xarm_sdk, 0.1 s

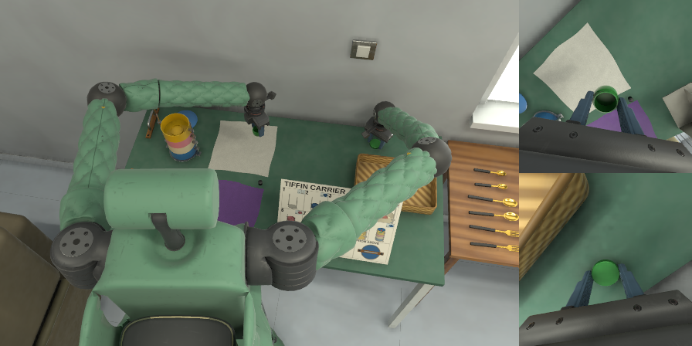R 823 -633 15, 1 0 -100, 65 76 0, 46. L 771 -140 194, 1 -1 -100, -85 -53 0, 43. Base. Camera -306 -233 1672, 51 5 -86, 2 -100 -5
right.set_servo_cartesian([822.7, -632.7, 14.7, 179.7, 0.2, 139.7])
right.set_gripper_position(354)
left.set_servo_cartesian([771.4, -140.4, 194.0, -179.8, -0.5, -57.9])
left.set_gripper_position(329)
base.move(0.0, 0.0, 0.0)

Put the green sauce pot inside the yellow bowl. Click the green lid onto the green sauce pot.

right.set_servo_cartesian([822.8, -632.6, 14.1, 179.7, 0.2, 139.7])
right.set_gripper_position(317)
left.set_servo_cartesian([775.2, -98.7, 225.8, -180.0, 0.3, -58.9])
left.set_gripper_position(293)
